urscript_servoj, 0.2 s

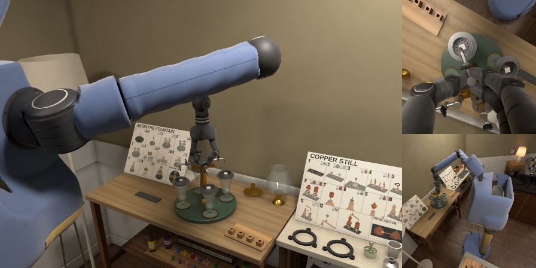R joints 108 51 -120 109 -71 5 46, 717 -356 257, 0 0 -100, -17 98 0, 3, tips 0 -14 176, 15 10 177, -15 13 178. Torso joints 904. Base. Camera -540 -864 891, 87 36 -35, 36 -93 -6
servoj([1.8868, 0.8942, -2.0930, 1.9041, -1.2474, 0.0913, 0.7990])
rq_move(250)
set_thumb([0.000, -0.014, 0.176])
set_index([0.015, 0.010, 0.177])
set_middle([-0.015, 0.013, 0.178])
set_torso([0.904])
set_base([0.000, 0.000, 0.0000])

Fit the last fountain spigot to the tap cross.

servoj([1.8723, 0.8929, -2.0945, 1.8988, -1.2391, 0.0819, 0.7958])
rq_move(255)
set_thumb([0.000, -0.005, 0.173])
set_index([0.015, 0.007, 0.176])
set_middle([-0.015, 0.003, 0.174])
set_base([0.000, 0.000, 0.0002])
